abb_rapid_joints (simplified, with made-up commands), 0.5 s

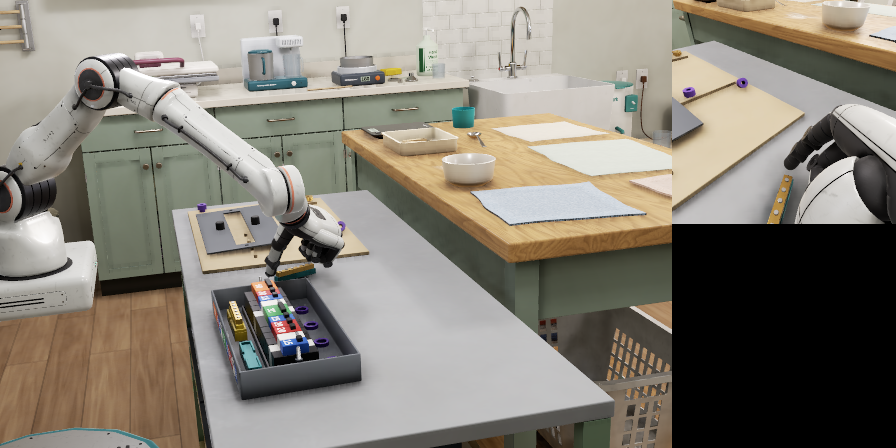R joints 38 43 81 24 88 -100, 615 -192 40, -23 48 -84, 90 43 0, 68, tips 22 6 177, 21 128 178, 9 62 96, -14 58 85, -30 57 77. Torso joints 405. Base. Camera 339 -1883 605, 20 94 -27, 97 -23 -5
MoveAbsJ [37.9,43.3,80.5,24.0,87.6,-100.5], v10, fine, tool0;
g_MoveTo 67.5;
Set_thumb [21.8,6.0,177.0];
Set_index [21.4,127.6,178.3];
Set_middle [8.8,62.0,95.6];
Set_ring [-13.7,57.9,85.0];
Set_little [-30.1,57.5,76.8];
Set_torso [405.4];
Set_base [0.0,0.0,0.0];

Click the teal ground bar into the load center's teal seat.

MoveAbsJ [34.8,31.0,93.5,28.9,68.6,-100.9], v150, fine, tool0;
g_MoveTo 74.2;
Set_thumb [21.6,1.1,176.2];
Set_index [21.3,131.8,177.7];
Set_middle [8.8,62.0,105.0];
Set_ring [-14.0,57.3,90.3];
Set_little [-30.7,56.6,80.8];
